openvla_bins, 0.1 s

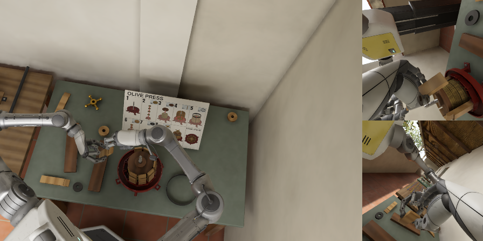R -281 113 1495, -53 31 79, -85 -22 -48, 43, tips 14 21 134, 26 80 135, 7 81 135, -11 43 72. L -347 143 1575, 85 23 48, 3 -93 38, 29, tips 15 -29 134, 26 -74 135, 7 -74 135, -11 -47 60. Base. Camera 1769, 11 -42 -90

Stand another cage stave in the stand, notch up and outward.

125 130 132 128 128 128 86 128 130 128 128 127 128 128 127 128 128 128 128 128 128 128 128 128 128 35 128 128 128 128 128 128 128 128 128 128 128 128 128 128 128
